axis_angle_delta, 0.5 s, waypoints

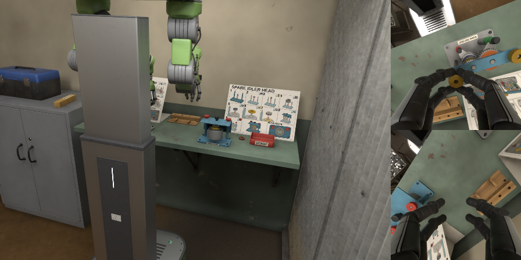R 493 -122 204, 0 0 -100, 72 69 0, 39, tips 18 -28 146, 18 28 146, -18 27 146, -18 -27 146. L 402 121 158, 0 0 -100, 34 94 0, 0, tips 19 8 145, 18 -8 145, -18 -7 144, -18 7 145. Base. Camera -987 -561 626, 89 25 -37, 28 -96 4

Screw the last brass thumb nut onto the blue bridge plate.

right position: 0.1 0.1 0.0; rotation: -0.94 0.34 -0.01 0.1; gripper: 3.9; thumb: 0.0 0.1 0.0; index: 0.0 0.0 0.0; middle: 0.0 0.0 -0.1; ring: 0.0 0.1 0.0
left position: -0.2 0.1 -1.1; rotation: 0.61 0.40 -0.69 0.2; thumb: -0.1 -0.5 -0.3; index: 0.0 1.0 -0.5; middle: 0.0 0.9 -0.4; ring: 0.0 -1.1 -0.5
base: -0.1 -0.1 0.0
